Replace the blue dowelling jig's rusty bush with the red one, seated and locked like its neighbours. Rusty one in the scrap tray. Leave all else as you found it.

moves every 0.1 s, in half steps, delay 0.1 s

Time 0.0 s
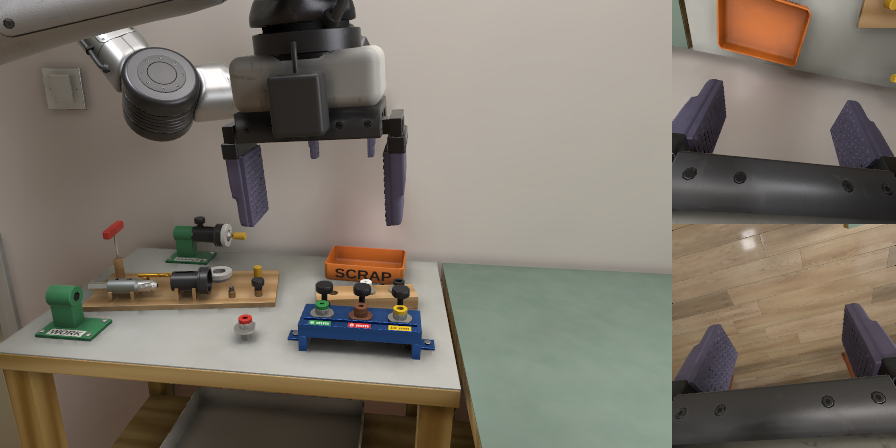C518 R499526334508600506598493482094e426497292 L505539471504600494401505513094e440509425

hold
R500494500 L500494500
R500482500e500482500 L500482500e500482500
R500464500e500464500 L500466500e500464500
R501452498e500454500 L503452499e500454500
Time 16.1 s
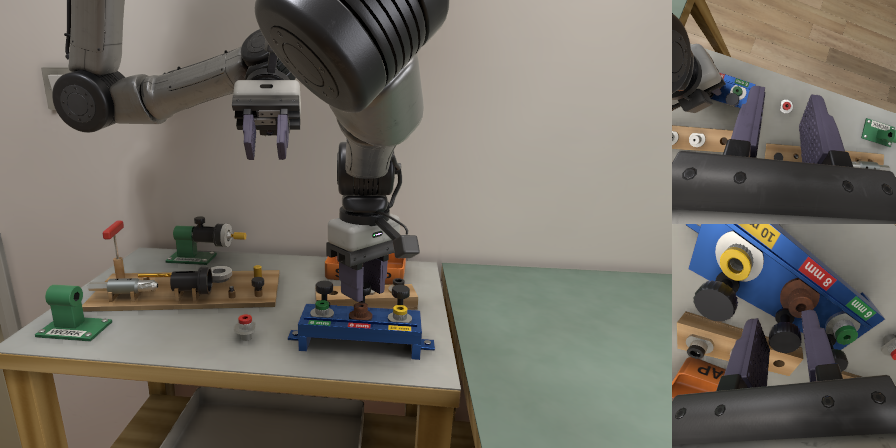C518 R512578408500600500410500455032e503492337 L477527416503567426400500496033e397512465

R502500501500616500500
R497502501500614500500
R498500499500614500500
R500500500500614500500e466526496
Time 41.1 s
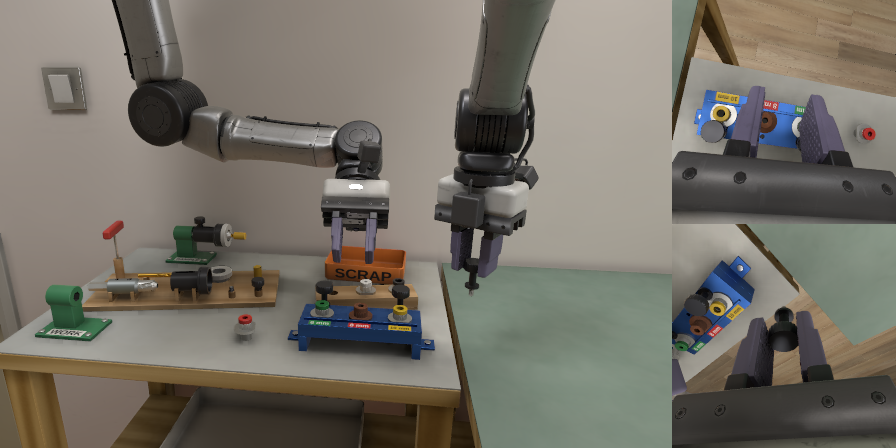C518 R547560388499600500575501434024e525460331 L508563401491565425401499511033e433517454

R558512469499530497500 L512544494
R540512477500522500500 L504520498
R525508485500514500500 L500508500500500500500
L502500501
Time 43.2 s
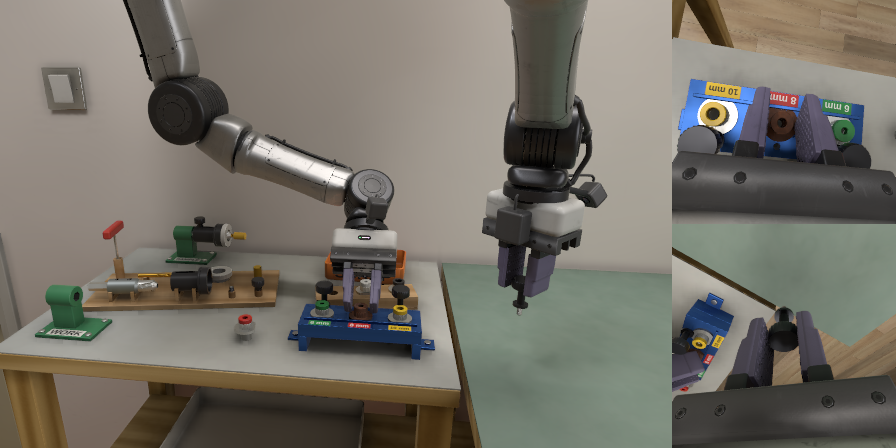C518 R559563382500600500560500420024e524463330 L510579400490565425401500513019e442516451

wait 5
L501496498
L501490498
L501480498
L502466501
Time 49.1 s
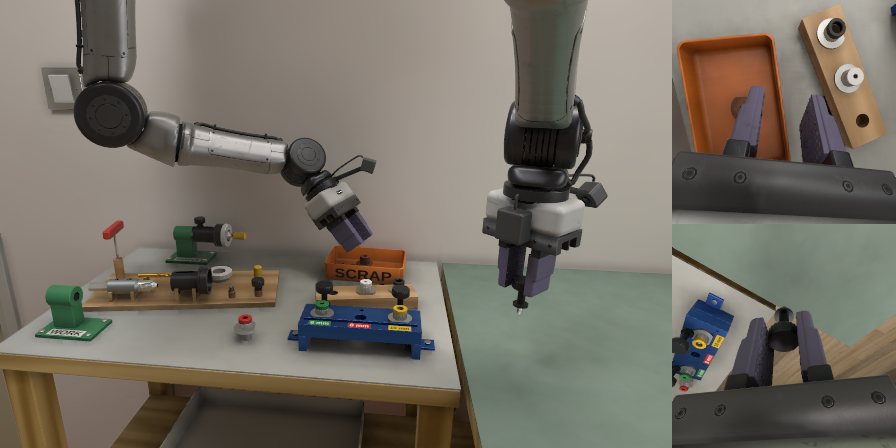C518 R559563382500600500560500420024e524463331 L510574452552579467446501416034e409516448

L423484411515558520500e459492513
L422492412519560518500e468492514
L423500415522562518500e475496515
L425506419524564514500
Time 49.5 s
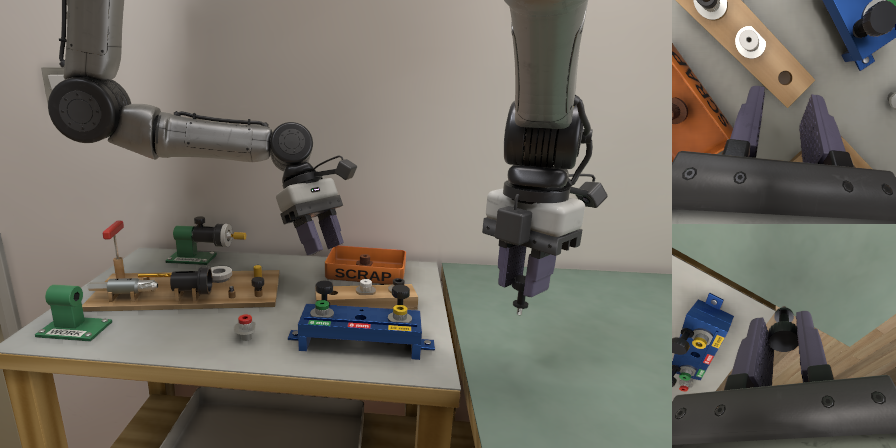C518 R558563382500600500560500420024e524463331 L493572434525589462416501446034e402515450

L430508425525566513500
L436512431528566509500
L441518437529566508500
L447522444529564503500
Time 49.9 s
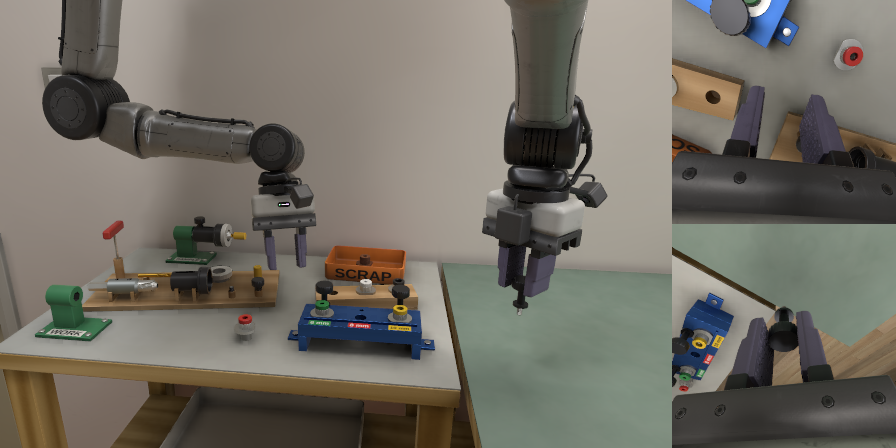C518 R559563382500600500560500420024e524463330 L481574421505596472401501484034e400515452

L452524450527564499500e514502512
L457526456527562497500e516502511
L466526462523558494500e517502507
L476520471519544494500e512502504
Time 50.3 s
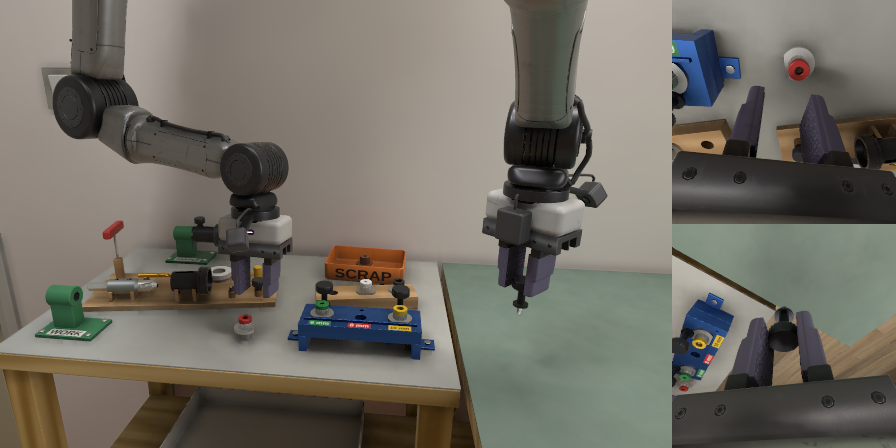C518 R559563382500600500560500420024e524463331 L471580410498600493405500530034e403515453

L485514483511528495500
L493508493504514498500
hold
hold
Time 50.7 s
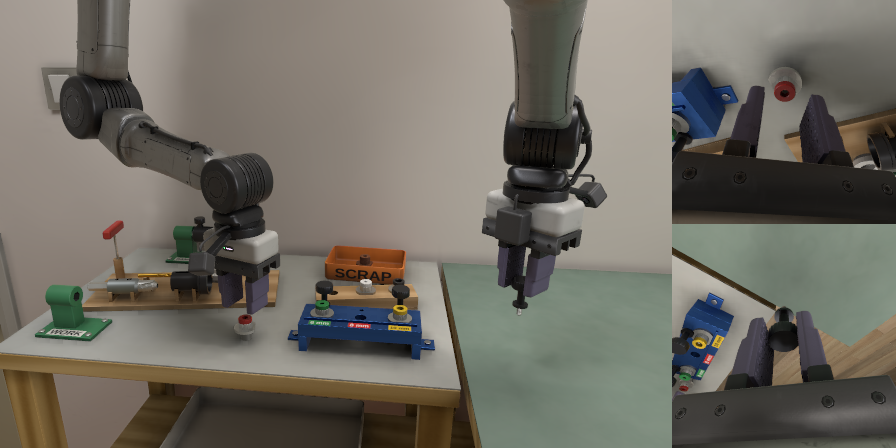C518 R559563382500600500560500420024e524463331 L469582407500600500412500548034e405515454

hold
L500508500500498500500
L498520499
L498530499
L500532500
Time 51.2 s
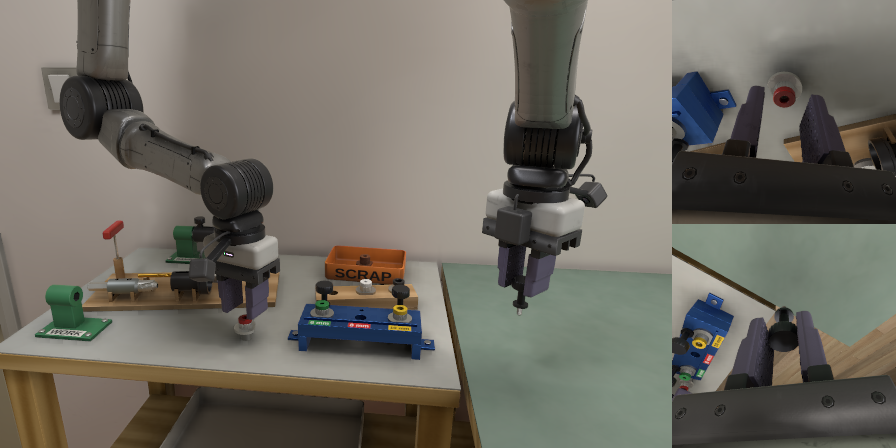C518 R559563382500600500560500420024e524463331 L468585407500600500412500547034e405515454

L500526500
L500518500
hold
L500502500
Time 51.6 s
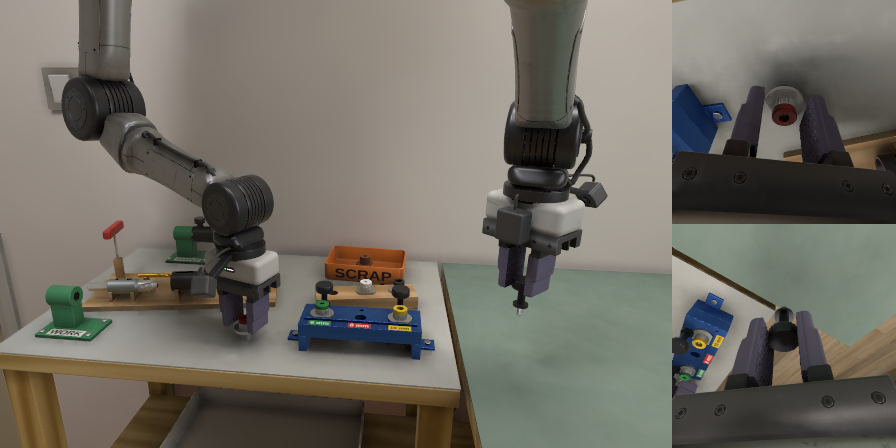C518 R559563382500600500560500420024e524463331 L468590407500600500412500547034e406516452

hold
L500500500500500500475
L500500500
hold
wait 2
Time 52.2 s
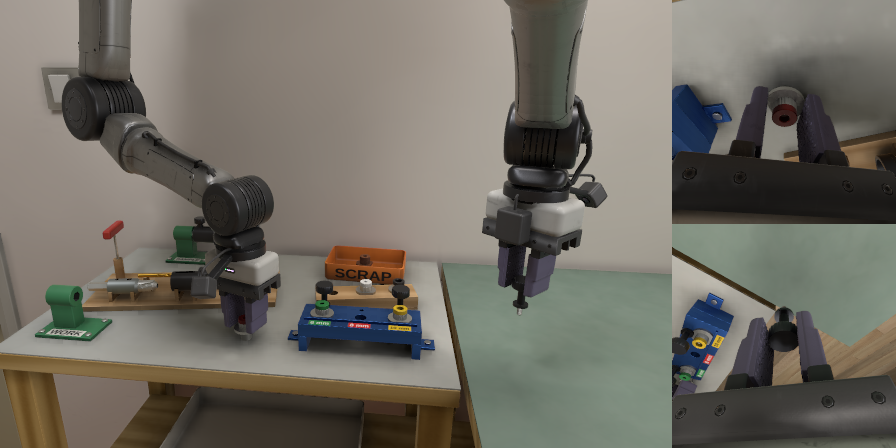C518 R559563382500600500560500420024e524463331 L468590407500600500412500547024e406516452

hold
hold
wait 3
L500492500
L500480500
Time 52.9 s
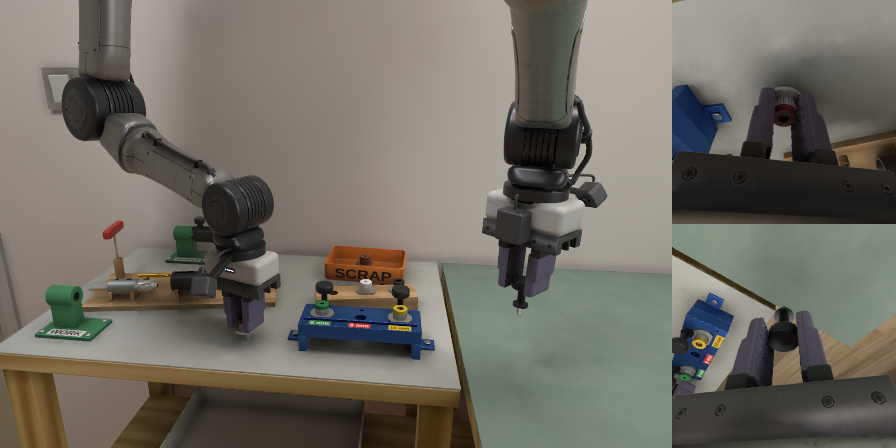C518 R559563382500600500560500420024e524463331 L468589407500600500412500547018e406516452

L503462499500508500500
L510444500500522500500
L523436499500540500500e526504533
L534436497500554500500e549506539
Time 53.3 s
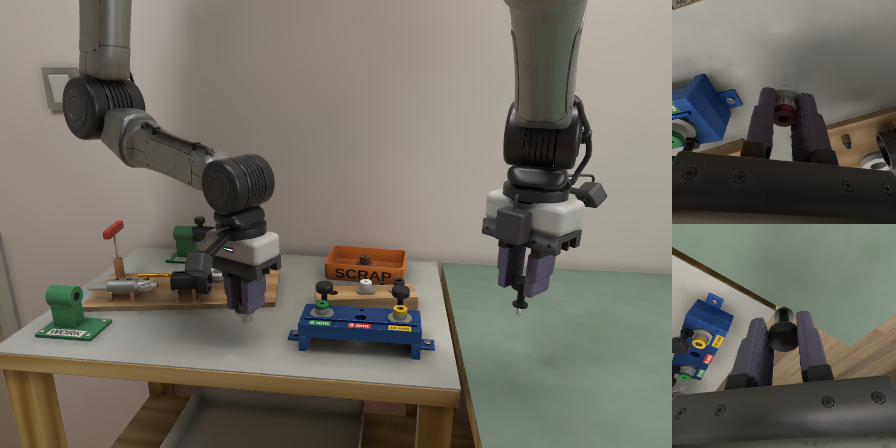C518 R558563382500600500560500420024e524463331 L471579407500600500420500560018e408516456

L544440496500566500500
L552448495502570501500
L562460494502570501500
L568468493500570500500
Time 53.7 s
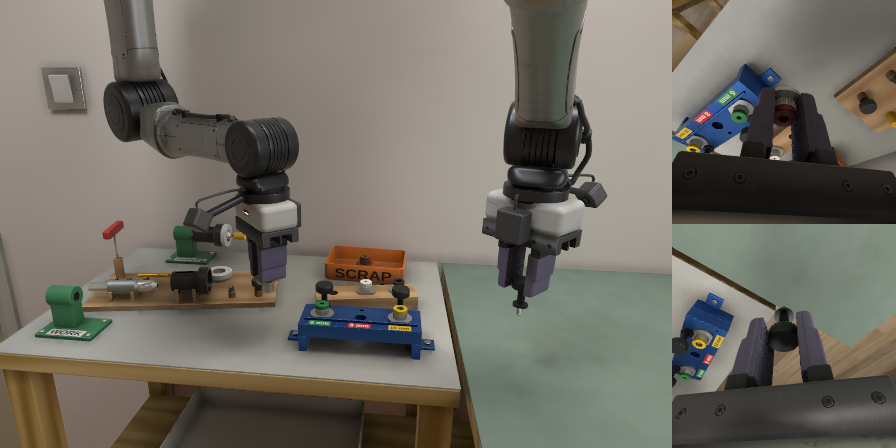C518 R558563382500600500560500420024e524463330 L481568406500600500458500591018e423517463

L571478493500570500500
L572490494500570500500
L573500492499570502500
L572510494499570502500
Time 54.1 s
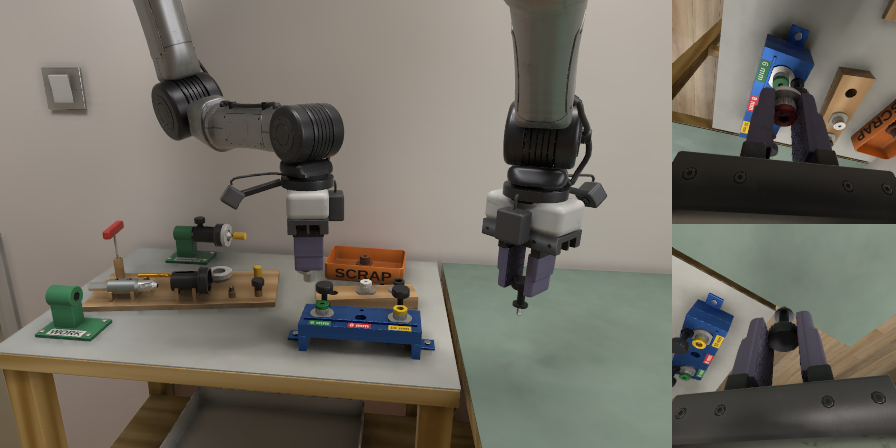C518 R559563382500600500560500420024e524463331 L494565405500600500502500600018e438515465

L569522492500570500500e585476503
L561534493498566499500
L547540496498554499500
L531542497500540500500
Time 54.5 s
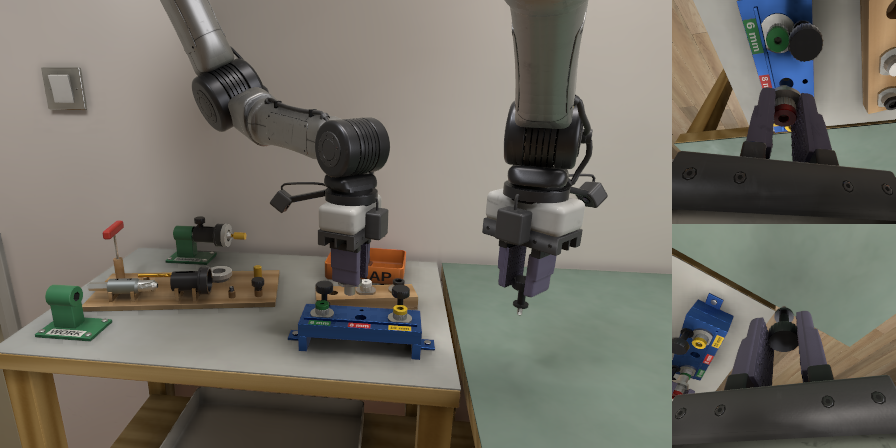C518 R559563382500600500560500420024e524463330 L509572403500600500553500585018e458510465

R500500500 L514532497500522500500
L506520499500510500500
L502510501
L500504500
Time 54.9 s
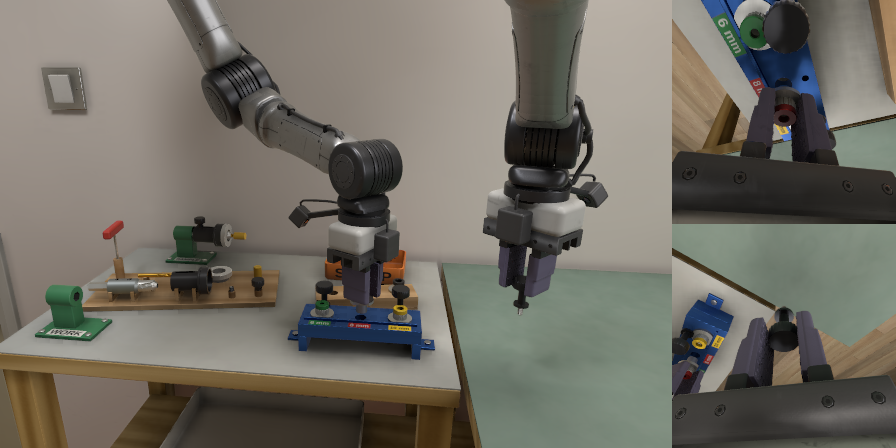C518 R559563382500600500560500420024e524463331 L511577403500600500562500579018e460509463

hold
hold
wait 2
L499504502
L499508502
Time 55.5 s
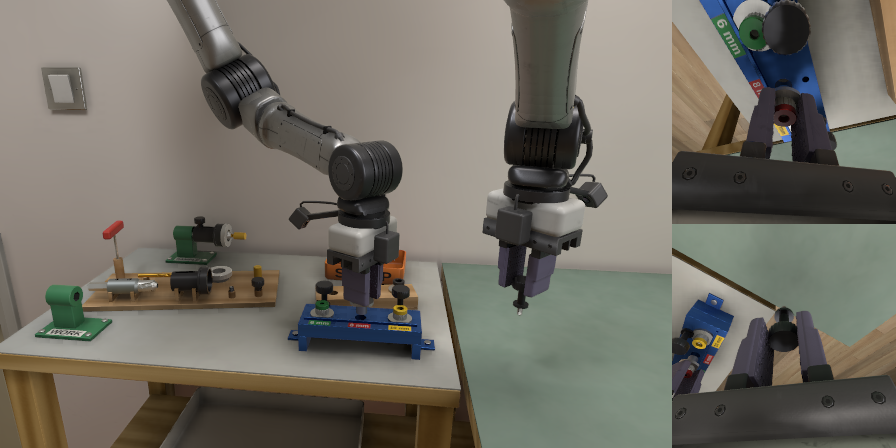C518 R559563382500600500560500420024e524463331 L511577403500600500561500579018e460509463

L497514501
L498518499498498499500
L500522500
L500520500500500500500
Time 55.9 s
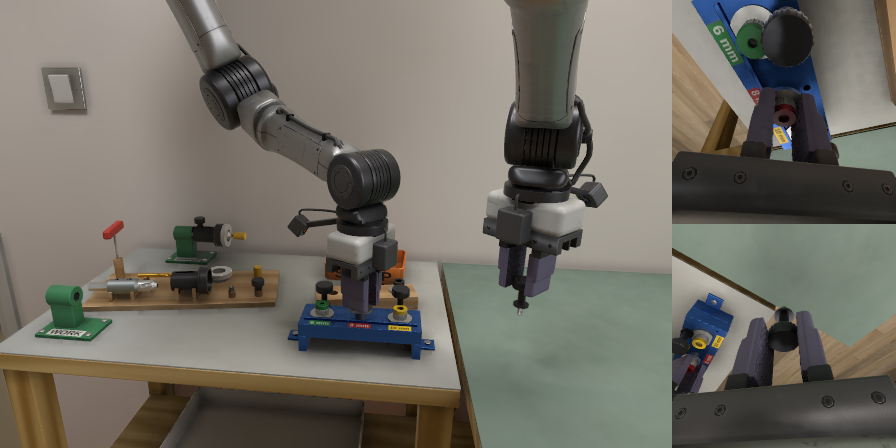C518 R559563382500600500560500420024e524463331 L511580403500600500561500579018e460510462

L500516500
L500510500
hold
L500500500
hold
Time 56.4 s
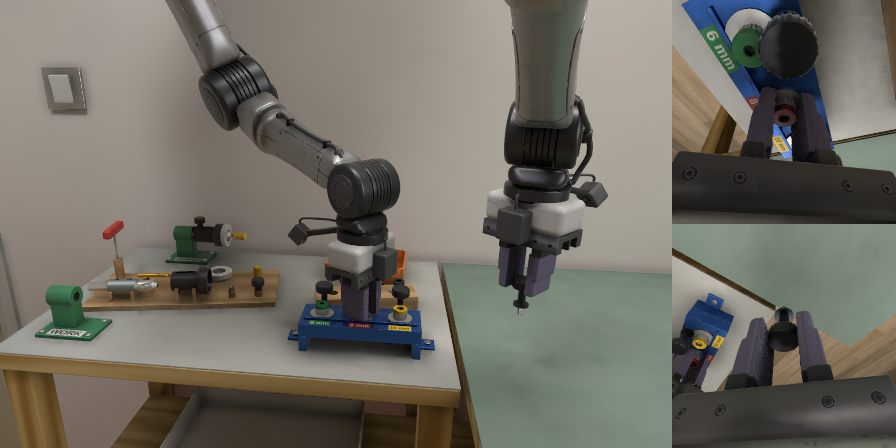C518 R559563382500600500560500420024e524463331 L511583403500600500561500579018e460510461

hold
L502500501500500500513
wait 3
L500500500
hold
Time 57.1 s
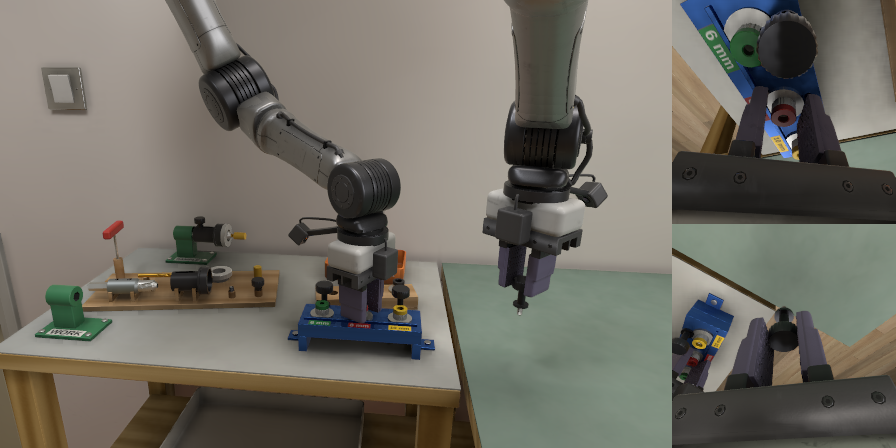C518 R559563382500600500560500420024e524463331 L511583403500600500561500579031e460510461

L500496500
L500486500
L499468502500498500500
L497452501502494501500
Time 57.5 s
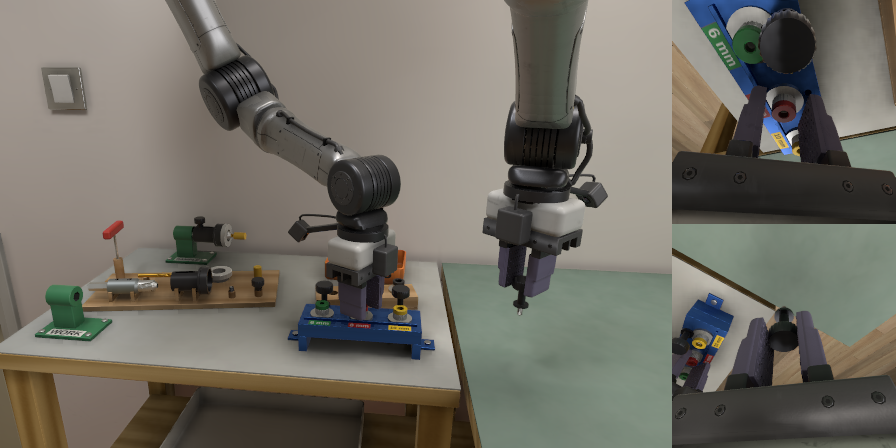C518 R559563382500600500560500420024e524463331 L511581403500600500561500579031e460510461

L491446503505484506500
L481452506510466514500
R493498503500502500500 L468462512511448522500
R484494509500504500500 L458472512511436530500e479510488
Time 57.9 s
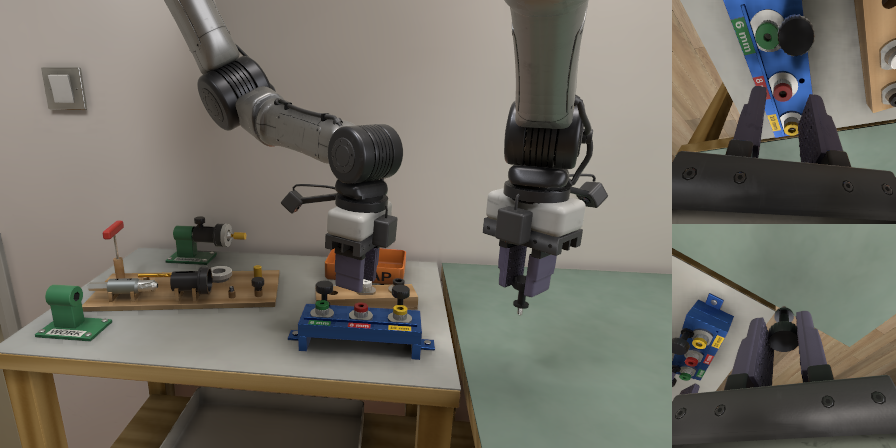C518 R558563382500600500560500420024e524463330 L507570405490599504541500591031e458510463

R466490521500508500500 L449476514509430533500
R443486533500514500500 L447478514505428535500
R423488544500518500500 L440478517499428536500
R413492549499520502500e503492517 L434480518495428535500
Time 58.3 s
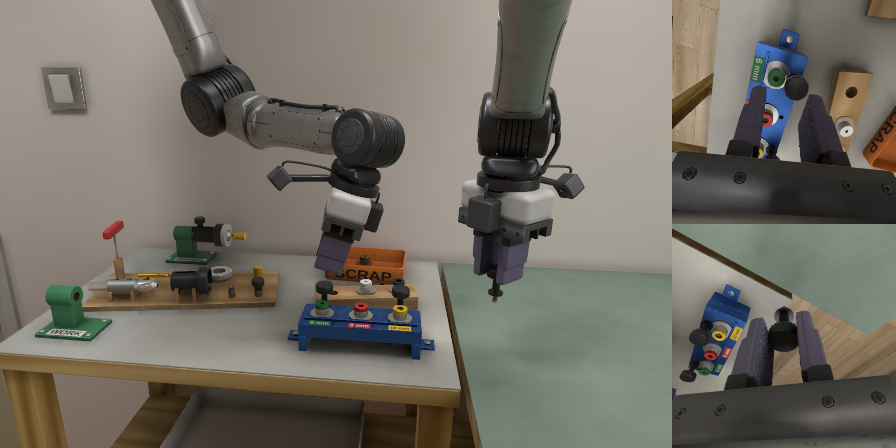C518 R550560387501600500553500415024e525461330 L498565407468595498496501600031e452513461

R410498552501522503500e502498526 L428482520492428533500
R412504551502522501500 L420484520487428533500e406510530
R412512551500522500500 L412484522484430530500e391504541
R412518553500520500500 L406486527481432528500e371498535
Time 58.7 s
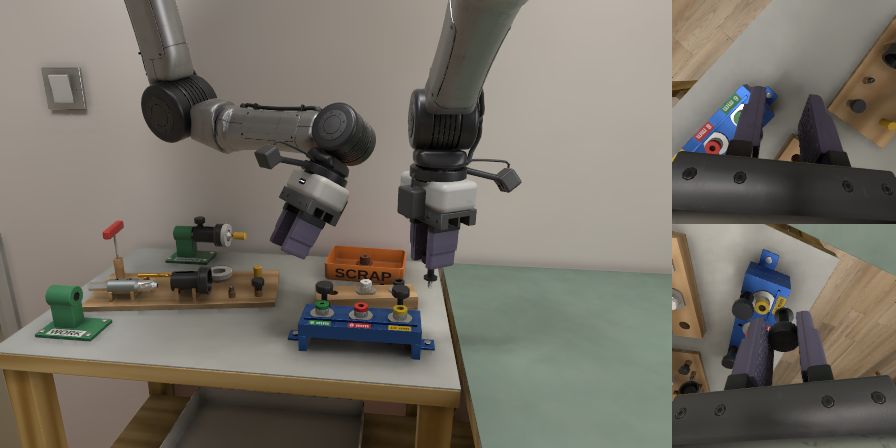C518 R529561399500600500538500407024e524462336 L479561412454582466441501581031e429516466

R417530547500520500500 L403490528480438522500
R427540539500518500500 L403492528479444517500
R447546531500514500500 L420494525482456512500
R468546519500510500500 L444498517489472509500
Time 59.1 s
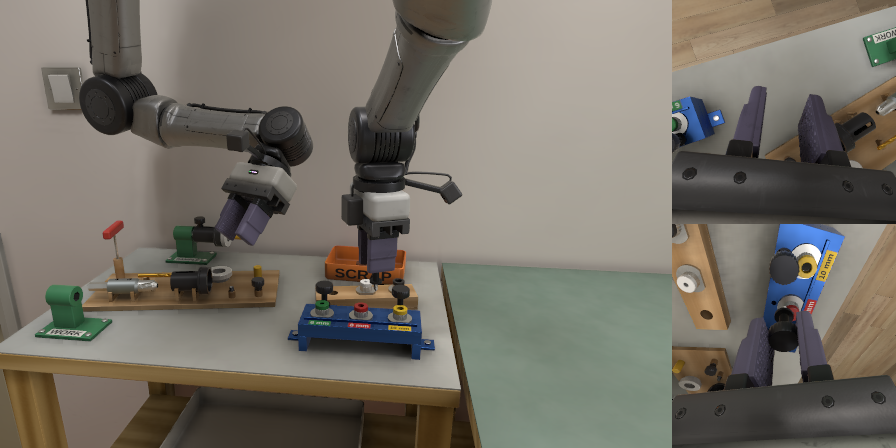C518 R515567407500600500527500404024e521468342 L462559417462570440415500553031e406514470

R487538505 L473500508493486503500
R499524502 L492500502497494501500
R502512501
hold
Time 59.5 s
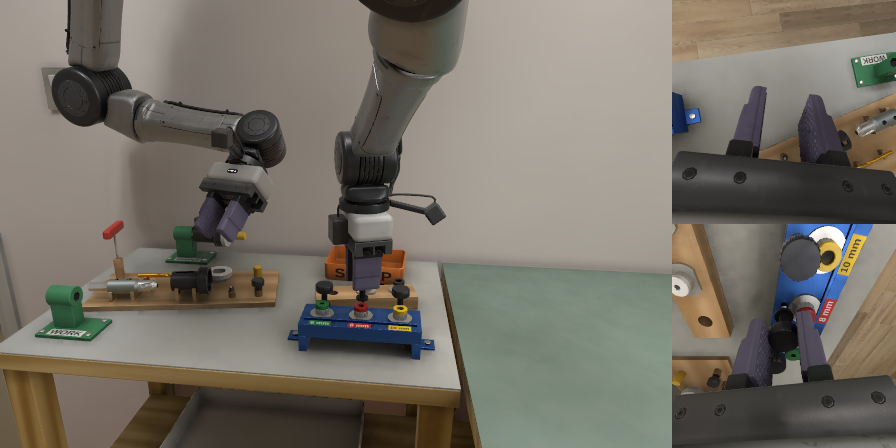C518 R512574409500600500524500403024e516475346 L456559419467567433410500544031e394510471

L500500500
R500500500
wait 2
R499502502
R499504502
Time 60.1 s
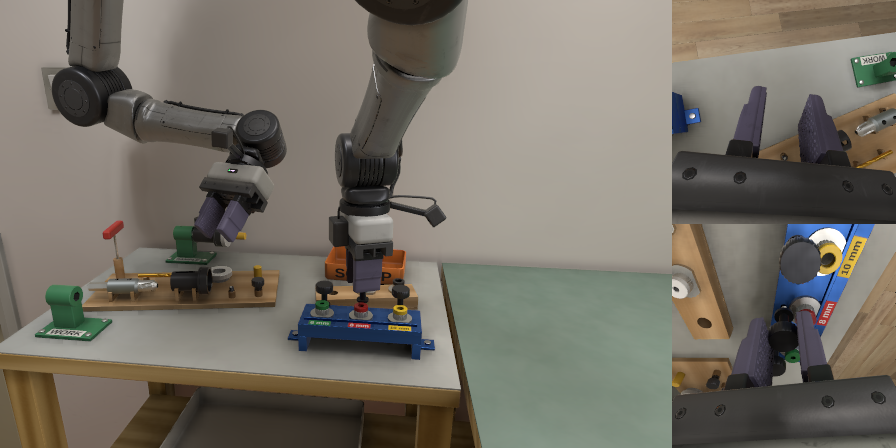C518 R512575408500600500524500403024e516475346 L456559419467567433410500544031e394510471

R500508500
R501508498
R500508500
R500506500
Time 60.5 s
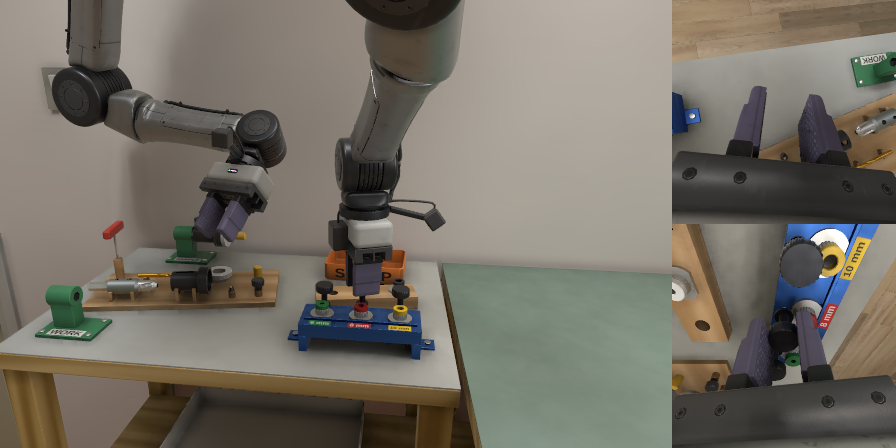C518 R512577408500600500524500403024e515477347 L456559419467567433410500544031e394510471

hold
hold
R500502500500536500500
R500502500500574500500
R500504500500600500500
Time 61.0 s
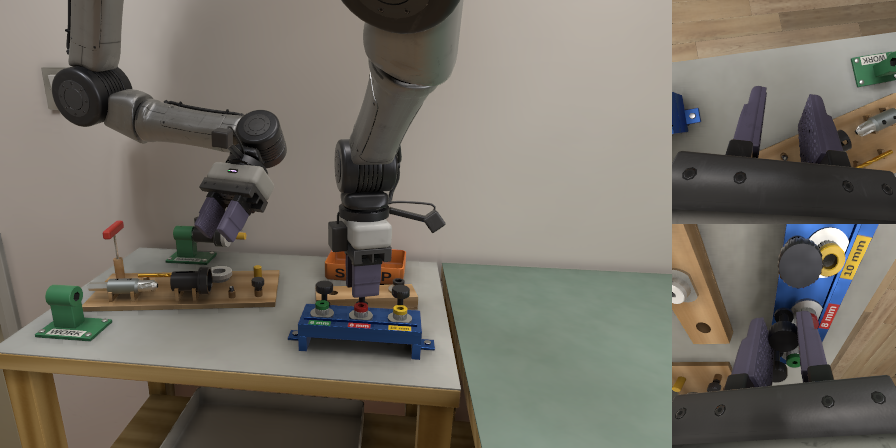C518 R512577408500600500515500401024e515477346 L456559419467567433410500544031e394510471

R500504500500610500500e483526483
R500504500500616500500
R500504500500616500500
R500504500500616500500
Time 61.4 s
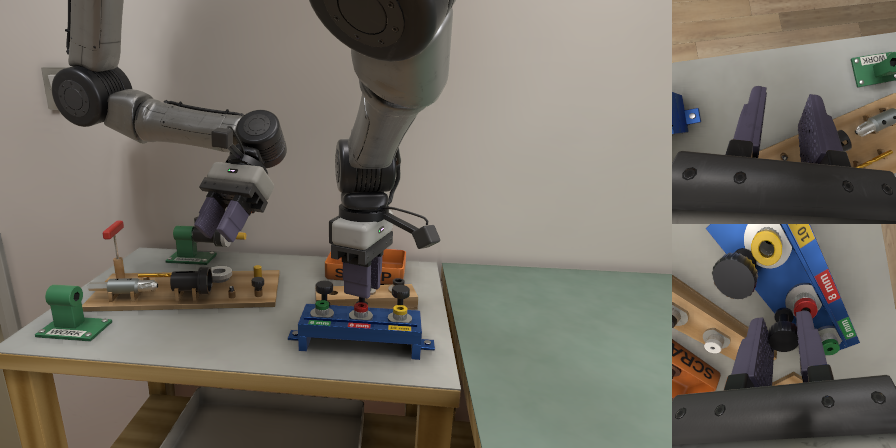C518 R512577408500600500442500418024e511483342 L456559419467567433410500544031e394510471

R502504501502616501500e474530485
R502504501502616501500
R502504501500618500500
R502504501500618500500
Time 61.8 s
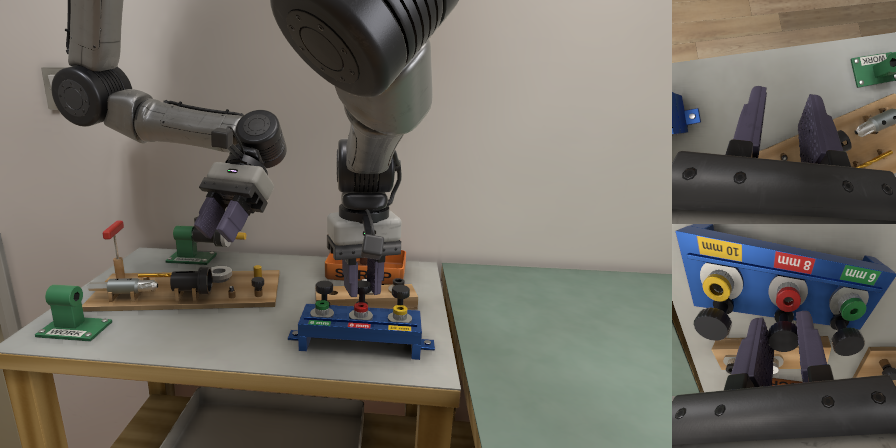C518 R512577408500600500401500487024e506489338 L456559419467567433410500544031e394510471

R502504501500616500500e468530490
R502504501500616500500
R502504501501616498500
R502504501501616498500e463530494
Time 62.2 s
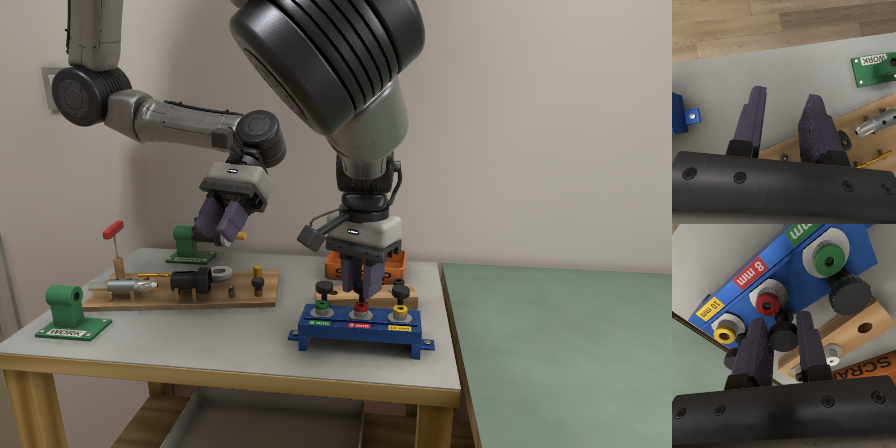C518 R511577408500600499424500565024e499495336 L456559419467567433410500544031e394510471

R502504501500618500500
R502504501500618500500
R502504501500616500500e457528502
R502504501500616500500
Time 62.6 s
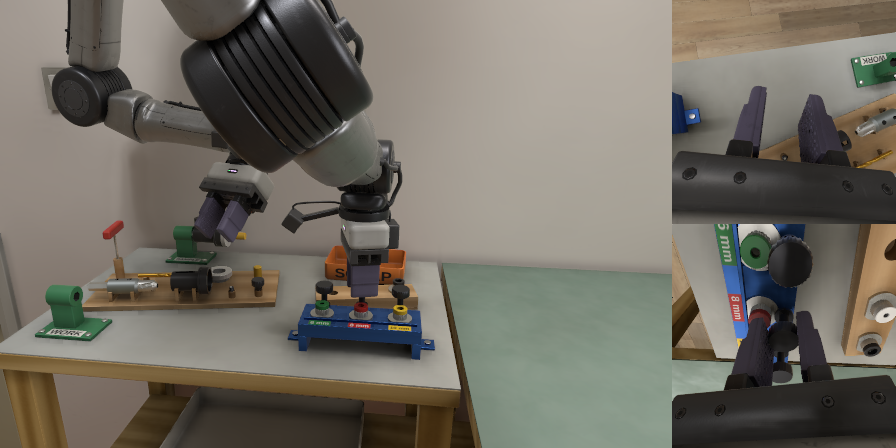C518 R511577408500600500499500600024e491502335 L456559419467567433410500544031e394510471

R502504501500616500500
R502504501500616500500e456524511
R502504501500616500500
R502504501500616500500
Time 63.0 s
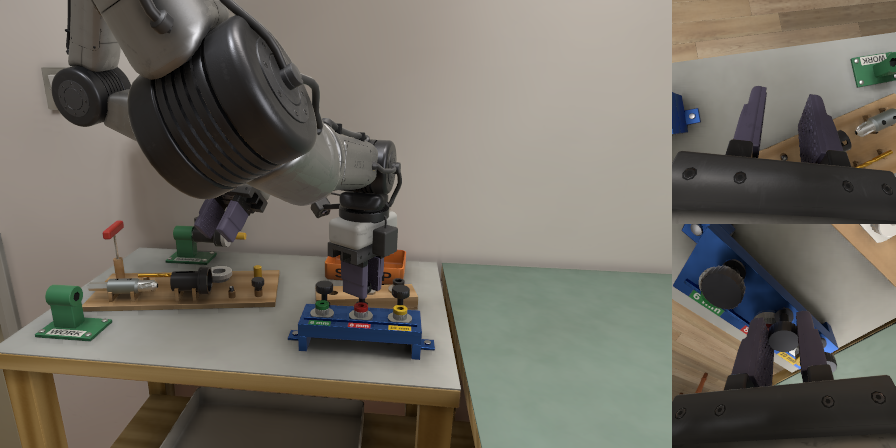C518 R511577408500600500580500561024e479508337 L456559419467567433410500544031e394510471

R502504501500616500500e452520520
R502504501500606500500
R502504501500592500510e433520537
R500504500500556500508
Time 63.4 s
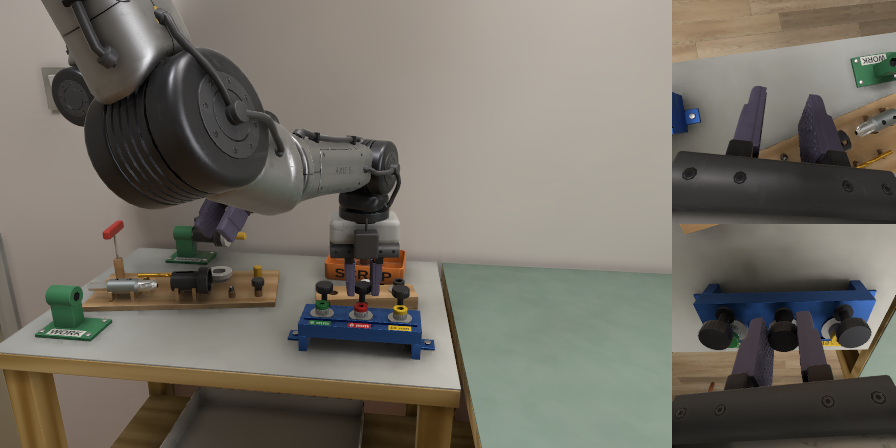C518 R512577408500600500599500487024e468513342 L456559419467567433410500544031e394510471

R500504500500522500500
hold
hold
hold
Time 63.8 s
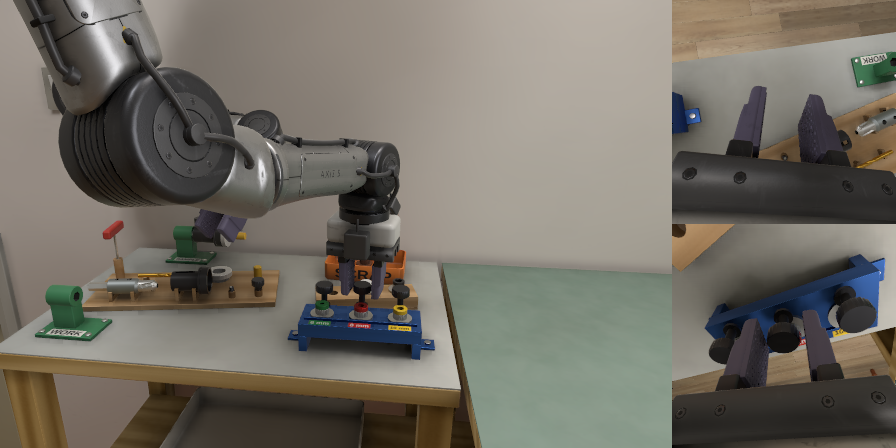C518 R512577408500600500595500470033e465513344 L456559419467567433410500544031e394510471

R502500501500496500500e495500504
R500500500500472500500e491502506
R500500500500444500500
R501500498500416500500
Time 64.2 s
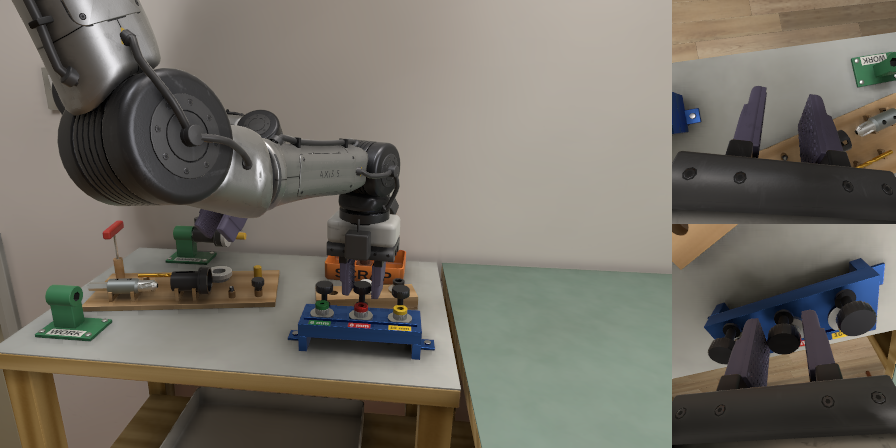C518 R511577409500600500599500483032e465513344 L456559419467567433410500544031e394510471

R504498498500396500500
R500500500500388500500
R500500500500386500500e551482475
R500500500500384500500
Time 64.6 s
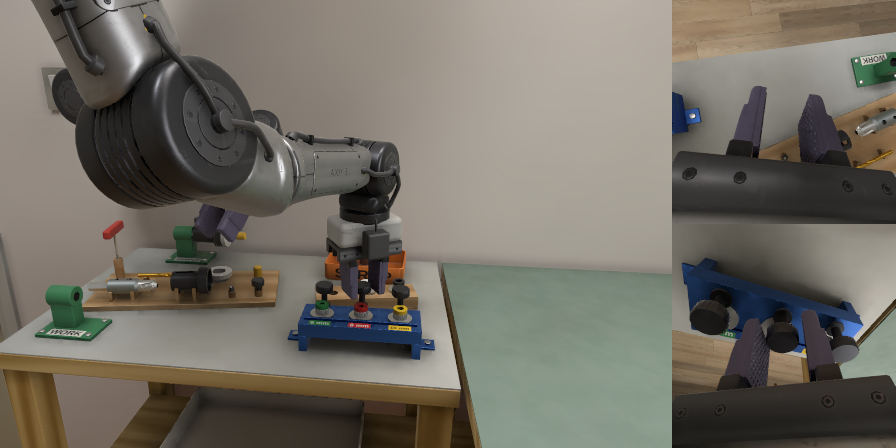C518 R512577409500600500589500546032e471512340 L456558419467567433410500544031e394510471

R501498498500384500500
R500500500501386503500
R499500502501386503500e551472489
R502500501500386500500
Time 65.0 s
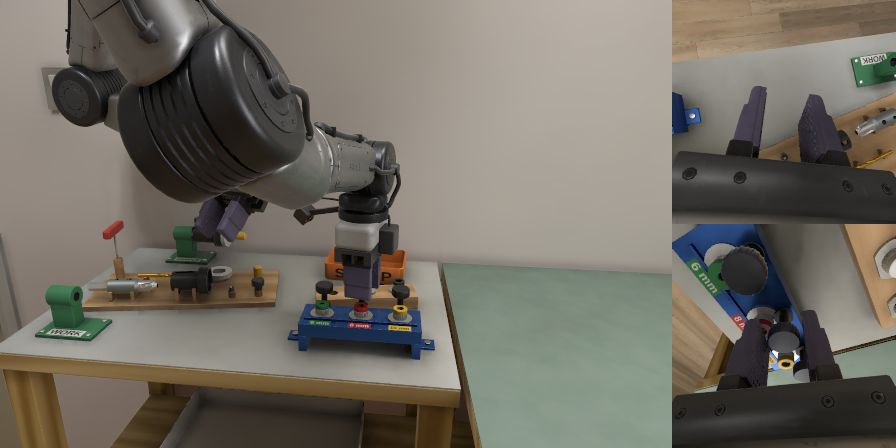C518 R512577409500600500515500599032e484506336 L456559419467567433410500544031e394510471

R501500498500386500500
R498500499500386500500
R500498500500384500500
R500498500500386500500e544468503
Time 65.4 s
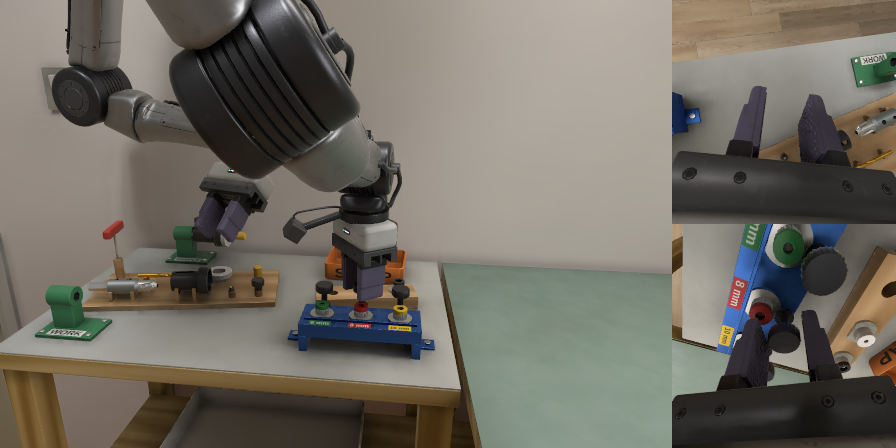C518 R512577408501600500437500577032e493500335 L456559419467567433410500544031e394510471

R500500500499386502500
R500500500499386502500
R500500500500384500500
R500500500500386500500
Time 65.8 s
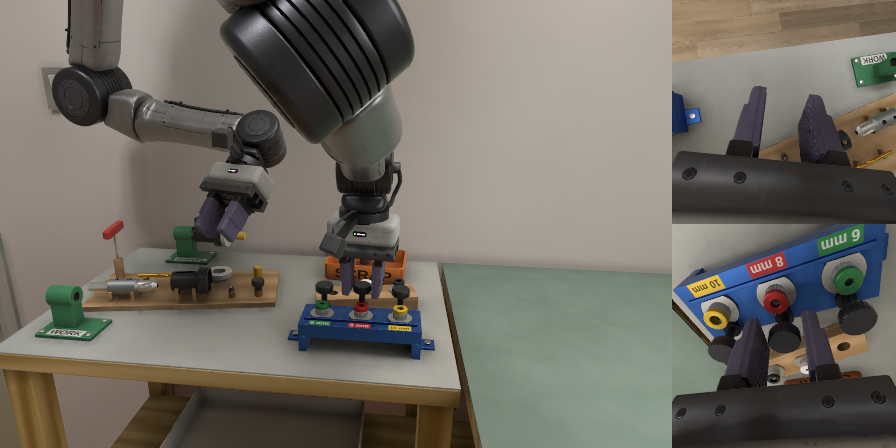C518 R512577408500600500400500505032e501494336 L456559419467567433410500544031e394510471

R500500500500386500500e534468514
R501498503500384500500
R502498501500384500500
R500500500499386502500
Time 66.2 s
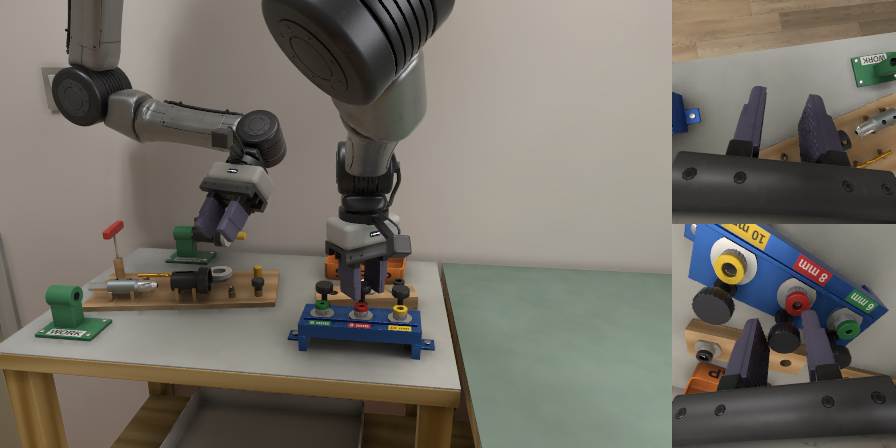C518 R512577409501600500422500437032e506489339 L456559419467567433410500544031e394510471

R500500500499390502500
R500498500500404500500e522472518
R500500500500424500500
R500500500500458500500
